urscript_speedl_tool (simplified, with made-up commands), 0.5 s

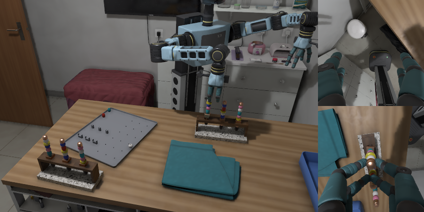R 254 605 1060, 0 100 0, 32 0 95, 11, tips 19 -13 130, 19 14 130, -19 5 128, -19 -8 128. L 726 517 1293, 0 100 0, -84 0 -55, 112, tips 19 66 131, 19 -66 131, -19 -66 131, -19 66 131. Base. Camera 1657, 0 52 86, 100 0 0

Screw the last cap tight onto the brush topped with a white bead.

right: speedl(in_tool([0.026, 0.044, 0.001, 0.00, 0.00, -2.15]), a=5)
right: rq_move(255)
right: set_thumb([0.000, 0.000, 0.000])
right: set_index([0.000, 0.000, 0.000])
right: set_middle([0.000, 0.000, 0.000])
right: set_ring([0.000, 0.000, 0.000])
left: speedl(in_tool([0.000, 0.000, 0.000, 0.00, 0.00, 0.00]), a=5)
left: rq_move(0)
left: set_thumb([0.000, 0.000, 0.000])
left: set_index([0.000, 0.000, 0.000])
left: set_middle([0.000, 0.000, 0.000])
left: set_ring([0.000, 0.000, 0.000])
set_base([0.000, 0.000, 0.000])
